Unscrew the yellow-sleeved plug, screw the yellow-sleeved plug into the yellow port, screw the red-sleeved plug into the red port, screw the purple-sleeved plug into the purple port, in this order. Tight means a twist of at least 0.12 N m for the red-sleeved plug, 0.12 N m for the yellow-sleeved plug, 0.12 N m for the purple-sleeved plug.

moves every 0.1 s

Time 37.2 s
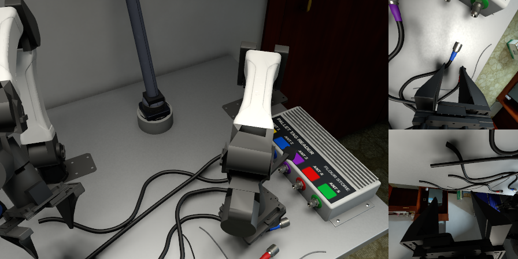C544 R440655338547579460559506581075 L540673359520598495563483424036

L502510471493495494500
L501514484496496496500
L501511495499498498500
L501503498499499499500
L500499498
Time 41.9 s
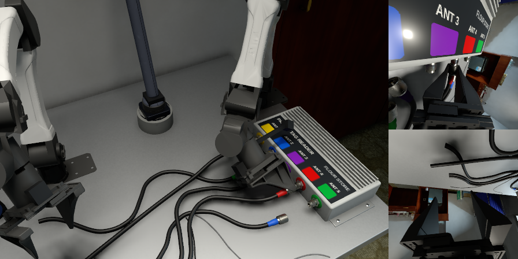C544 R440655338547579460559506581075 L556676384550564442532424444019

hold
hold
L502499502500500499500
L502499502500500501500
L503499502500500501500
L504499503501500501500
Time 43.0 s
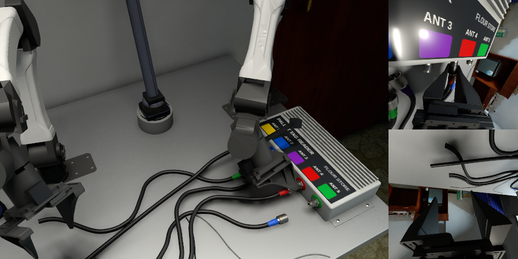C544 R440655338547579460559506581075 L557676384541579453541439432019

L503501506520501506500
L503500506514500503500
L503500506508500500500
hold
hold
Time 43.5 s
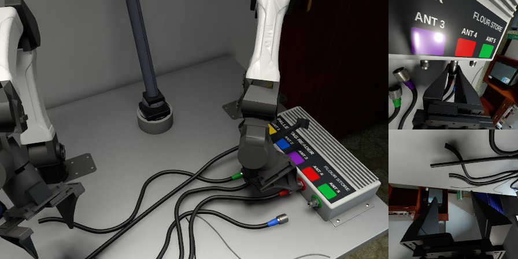C544 R440655338547579460559506581075 L557676384534588466544453424019

L504500506504500498510
L504500506504500498504
hold
L502499504
L498506513504501502500
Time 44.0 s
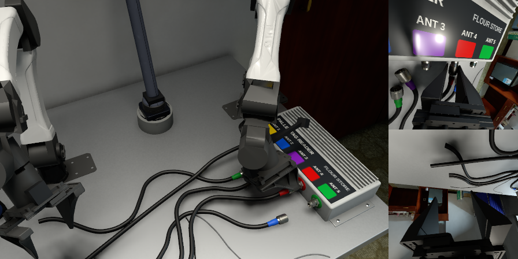C544 R440655338547579460559506581075 L558676385535588467544454423023

L491517528509502509500
L491527534511502511500
L496536530512501508500
L503524508505500504500
L510494475492499499500
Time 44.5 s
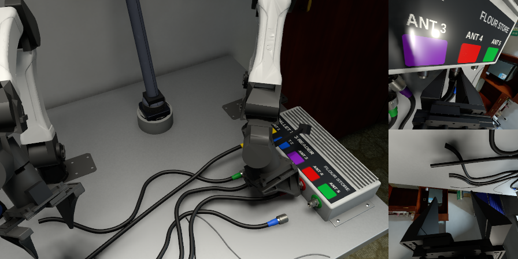C544 R440655338547579460559506581075 L558680384531586460543450425024

L510471463484499496500
L505463473484500495500
L497474495491500498500
L488503528505500503500
L489526539513500504500
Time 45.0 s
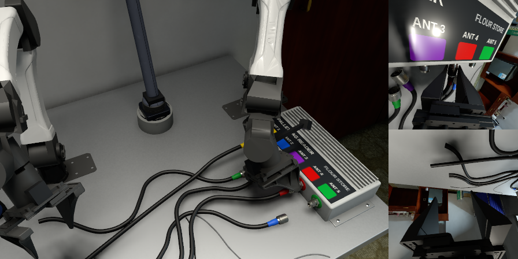C544 R440655338547579460559506581075 L558676384530586459544449426023

L496537531513500502500
L503523508505500500500
L510491475492499497500
L510468465485499496500
L503461475484499496500
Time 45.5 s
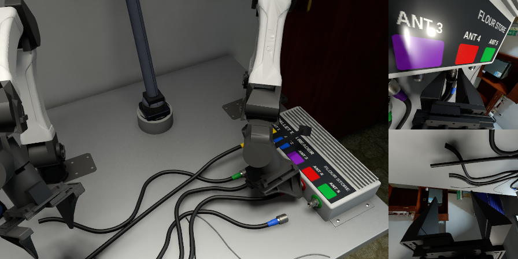C544 R440655338547579460559506581075 L560679381534583455543444429024

L496475496491499498500
L489506526505500502500
L491530535512501503500
L498540527
L505524505505500500500
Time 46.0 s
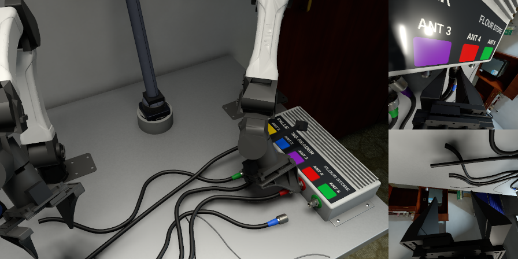C544 R440655338547579460559506581075 L558680384534581452541441430024

L510489475492499498500
L509465467485498496500
L502460477485499496500
L496474498491499497500
L489506525504501502500
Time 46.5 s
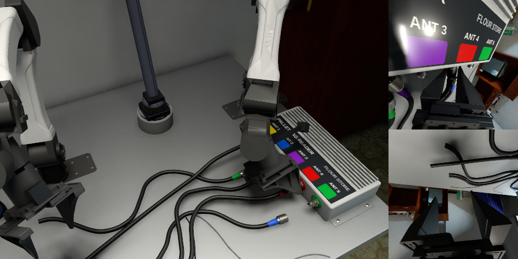C544 R440655338547579460559506581075 L559676383535580452542440432023

L490530533512501504500
L496540526514501504500
L503524505508501502500
L510489477494499498500
L510465468486498497500
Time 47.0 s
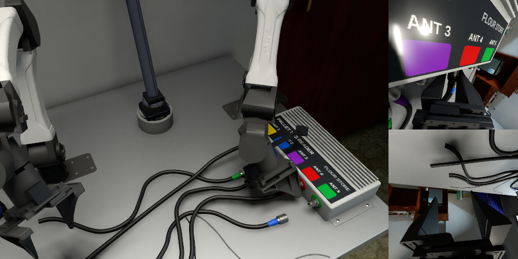C544 R440655338547579460559506581075 L560679381537578449540437434024

L504459477486498497500
L496474497492499499500
L489507524506501502500
L491530533513501504500
L497539526515501504500
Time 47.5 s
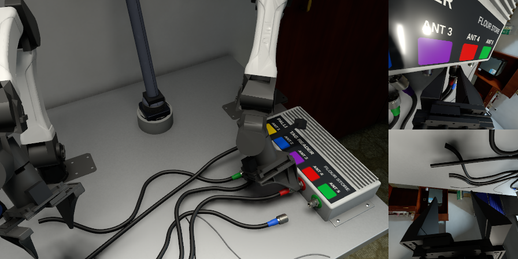C544 R440655338547579460559506581075 L557677385535579450541439432024

L504524504508501502500
L511489474493499498500
L510465465485498496500
L503458476485498496500
L496473496492499499500
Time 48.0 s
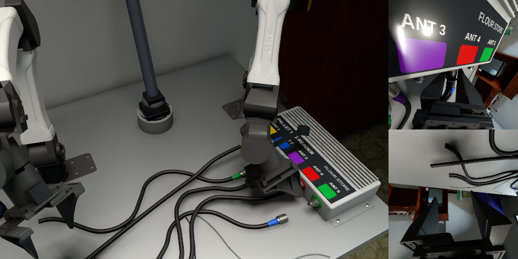C544 R440655338547579460559506581075 L560678382537579451541439433024

L490505525506501503500
L492529533513502504500
L498539525514501504500
L504523504507501502500
L511488475493499498500
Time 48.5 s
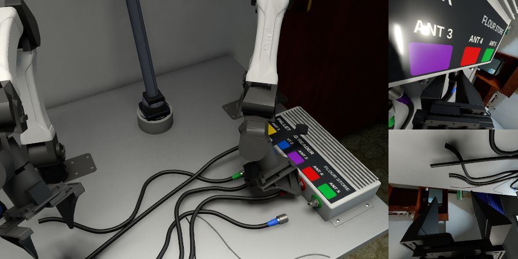C544 R440655338547579460559506581075 L559681383536579450541439432023

L511465466485498496500
L505462473485498496500
L500470484488499496500
L496488497494500498500
L496499501497500499500
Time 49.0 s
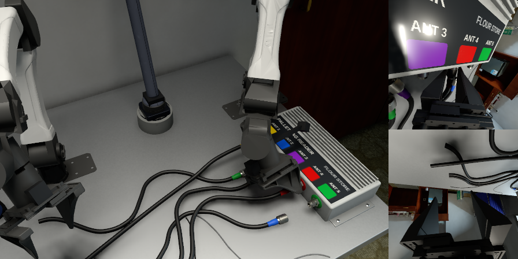C544 R440655338547579460559506581075 L559677383535580451541440432023

L499500500
L501498498497499499500
hold
hold
L496510517506500502500
L493523532514500504500
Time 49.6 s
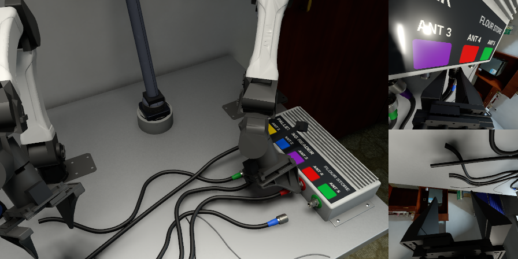C544 R440655338547579460559506581075 L558678384535579450541439432024

L495531531516501504500
L499531521514500504500
L506506493502499501500
L511474469488498497500
L507461472486498496500
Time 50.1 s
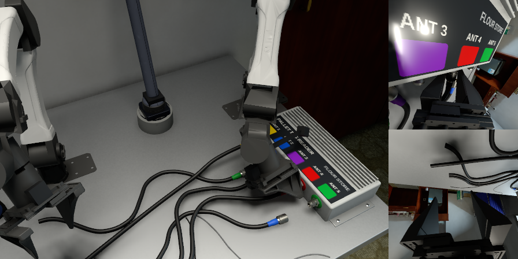C544 R440655338547579460559506581075 L560679381537578449541438434024

L500463485488499497500
L492489512499500500500
L488521534512502504500
L494537531515501504500
L500537520513501504500
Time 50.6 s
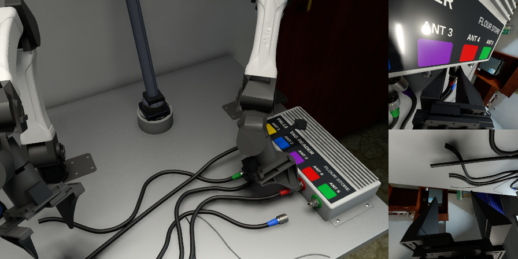C544 R440655338547579460559506581075 L558678385535579450541439432024

L507508490501500500500
L511476467488499497500
L507463469485498497500
L502464478486499497500
L497478492492500498500
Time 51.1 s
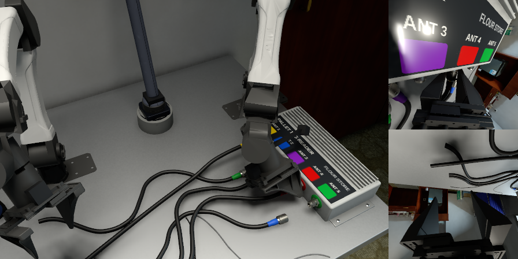C544 R440655338547579460559506581075 L560678382536579450542439433024

L496495502497501499476
L498500502498500498500
L501500500
hold
L501499500501500500500
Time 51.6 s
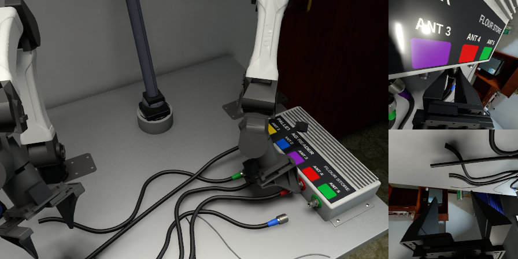C544 R440655338547579460559506581075 L558678383535579449542438433019

L501501501507501503500
L500502502514501506500
L499503503518502508500
L498502503519502509500
L498502503519502509500
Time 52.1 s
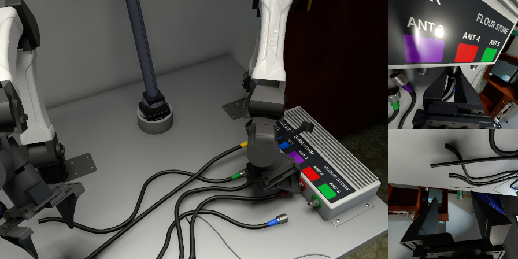C544 R440655338547579460559506581075 L559678384528588462545453424019

L499502503519502509500
L498502503518502509500
L498502503518502510500
L498502503518501510500
L498502503519501510500
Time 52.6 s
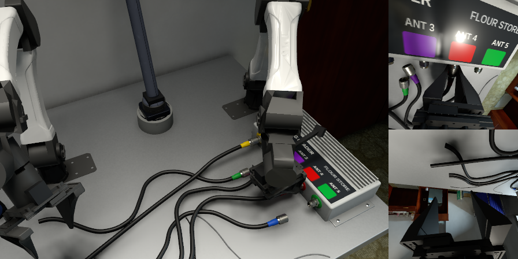C544 R440655338547579460559506581075 L558679384514599492549486414019

L498501503519501510500
L498501503517501510500
L498500502511501508500
hold
L498500500502501502500
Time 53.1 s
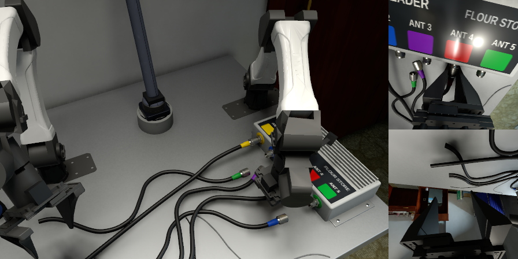C544 R440655338547579460559506581075 L558679386502599513549510413019

hold
hold
L499501500500501501511
hold
hold
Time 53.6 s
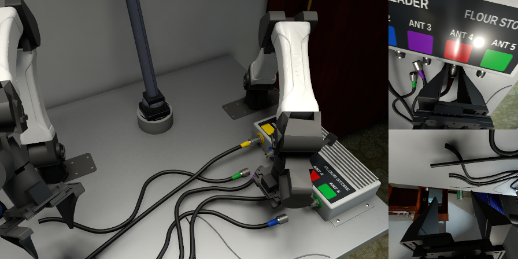C544 R440655338547579460559506581075 L558679386502599513548511413030

hold
L499498500500500501500
L499485499500499501500
L497472500500496501500
L489470509499491501497
L480477520498486501500
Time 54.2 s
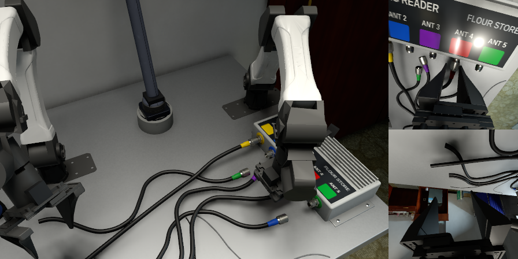C544 R440655338547579460559506581075 L556672386501599513553511416027

L472488529497483501500
L467498533497481502500
L470509532497481502500
L474518528498482502500
L483521518499487502500
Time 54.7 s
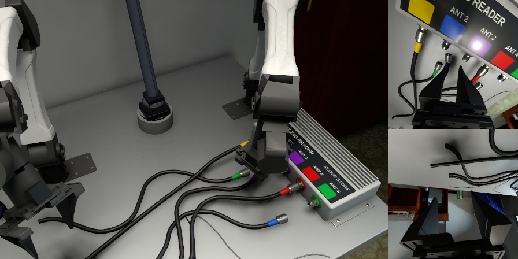C544 R440655338547579460559506581075 L545671399496599509572509432027

L491520509499492501500
L497513503
L499506501500498500500
hold
hold
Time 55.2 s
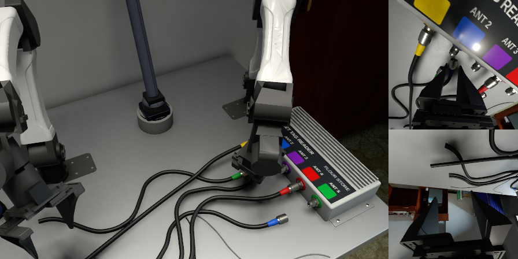C544 R440655338547579460559506581075 L541677403494599508579510439027

L500508500501499499500
L501515501503499497500
L501518502
L500517502
L499513502
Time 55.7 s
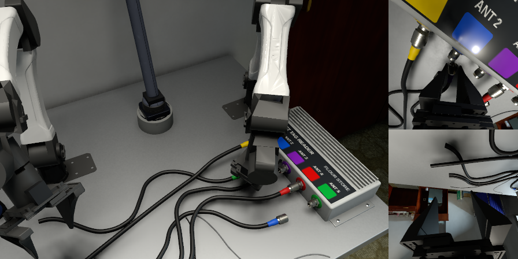C544 R440655338547579460559506581075 L541684403496599511579509440027

L499509501
hold
hold
L501502500500499499473
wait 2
L500501500
hold
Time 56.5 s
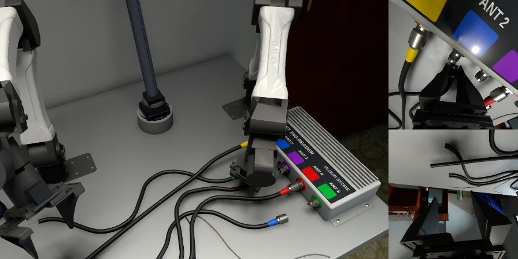C544 R440655338547579460559506581075 L541685403497599511579509440027

hold
hold
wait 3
L500488500497503497500
L500475499492507493500
L501470496486511489500
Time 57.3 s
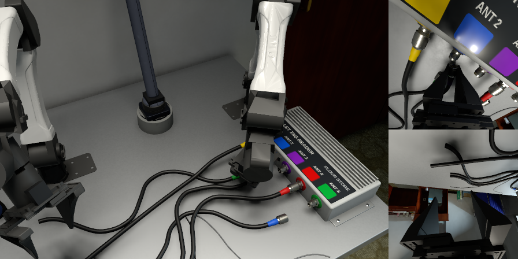C544 R440655338547579460559506581075 L541682403499600509578506438019

L502476492482514486500
L505484489479515484500
L507489487478515483500
L508494485478513483500
L509497484477512483500
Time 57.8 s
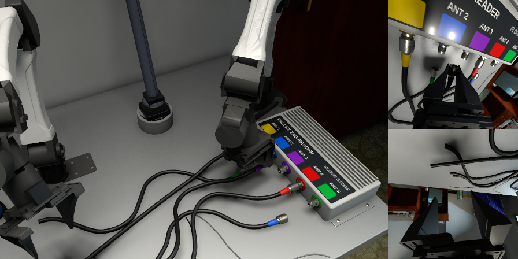C544 R440655338547579460559506581075 L543673399524593473558464427019

L509502485476511482500
L508506488476509481500
L510507493478506483500
L511506497482504486500
L508503500489503491500
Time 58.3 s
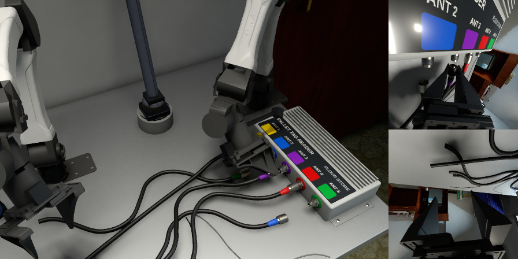C544 R440655338547579460559506581075 L548676395541569440536428441019

hold
hold
hold
L502499501
L503499502
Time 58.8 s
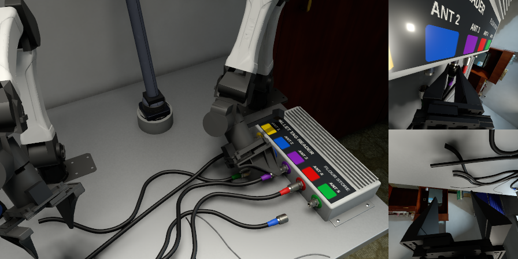C544 R440655338547579460559506581075 L549677395542565437533424444019

L504499502
L505499502501500499500
L505500503501500498500
L505500503
L504500503
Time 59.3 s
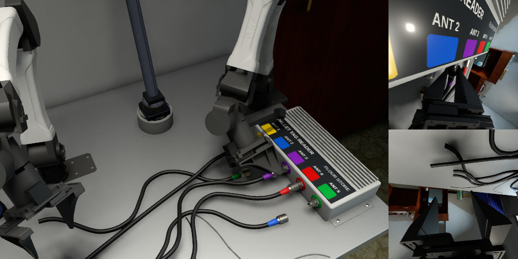C544 R440655338547579460559506581075 L550677396542565437533424444019

hold
hold
L503500502502500499500
L504500503502499500500
L504500504502498500500
L505501505503498500500
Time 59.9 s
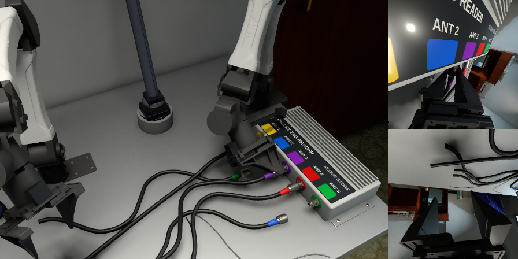C544 R440655338547579460559506581075 L551677396543566438535424445019

L505501505509500501500
L506502506515500503500
L505502506519500505500
L505502507520500506500
L505502507521500507500
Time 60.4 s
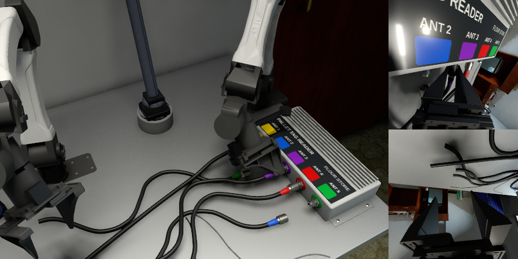C544 R440655338547579460559506581075 L551677396535579451541439432019

L505501507520500506500
L505501508514500503500
hold
hold
L505500507504499498510
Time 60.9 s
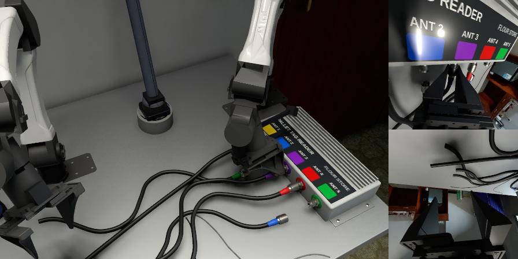C544 R440655338547579460559506581075 L551677396528588463544453423019

L505500507504499498504
L503502509504500498500
L495509520508499502500
L490517532512498505500
L493525530
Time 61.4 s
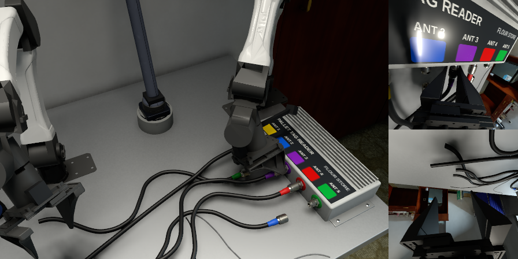C544 R440655338547579460559506581075 L551678398529589464544454423024

L499528519509499504500
L505508489498499501500
L508481464487499497500
L505467467484499496500
L499466481
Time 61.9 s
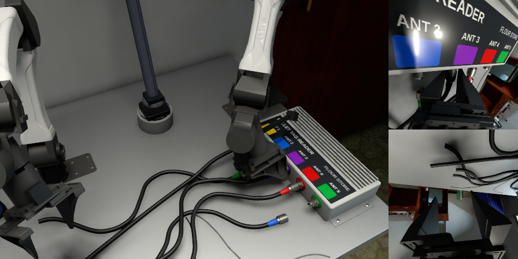C544 R440655338547579460559506581075 L553679394532586461545450426024

L491488509496500501500
L487516532509501504500
L493532530511501503500
L499533518509500503500
L506509490498499500500
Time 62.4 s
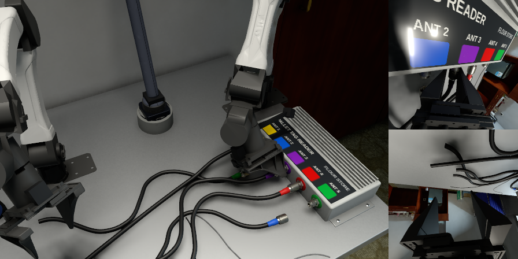C544 R440655338547579460559506581075 L551680396532584457543446428024

L509481467488499497500
L506467470485499496500
L499467484
L491489510497501500500
L487518530509501504500
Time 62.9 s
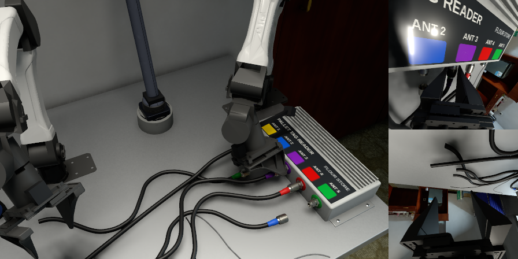C544 R440655338547579460559506581075 L551676396532583455544445429023

L494533528512501503500
L501533517509500502500
L508507490498499499500
L511477470488498497500
L506464474486499496500
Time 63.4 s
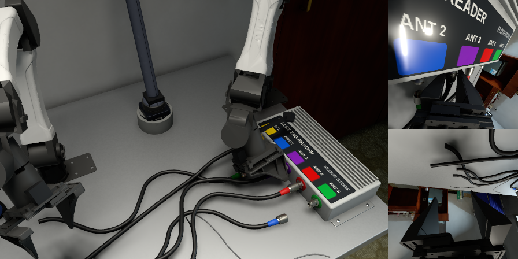C544 R440655338547579460559506581075 L553680394536580452542440432025

L499465488487499496500
L493489512497500500500
L490518530509501503500
L495533527513501504500
L501533516512501503500
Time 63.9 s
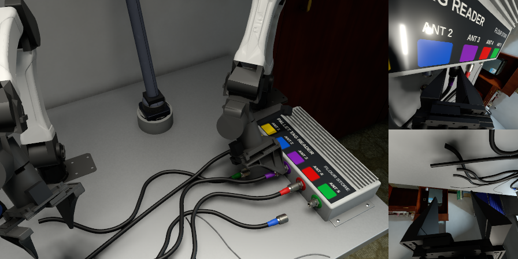C544 R440655338547579460559506581075 L551679397534580451542440432024

L508507490500499500500
L511476469489498497500
L506464473487498496500
L499465486489499497500
L492490509498500500500
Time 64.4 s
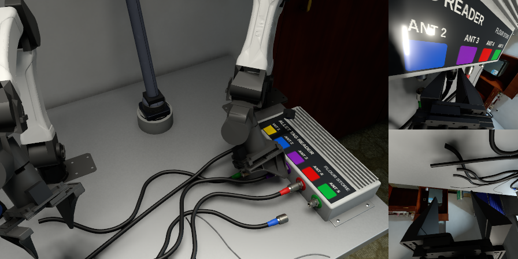C544 R440655338547579460559506581075 L553677395535580452543440432024

L488519528509501504500
L494534526512501504500
L500534515511501504500
L507508488500500501500
L510477468489498497500
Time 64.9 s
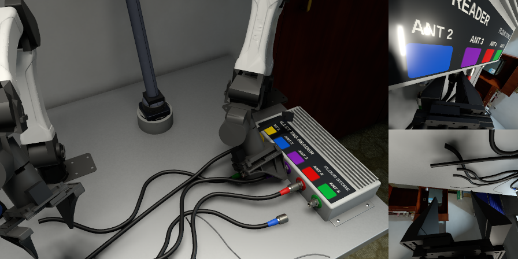C544 R440655338547579460559506581075 L553681395536579450541438433023

L505464473487498497500
L498465486489499497500
L492489510498500501500
L490518529509502504500
L495534527512502504500
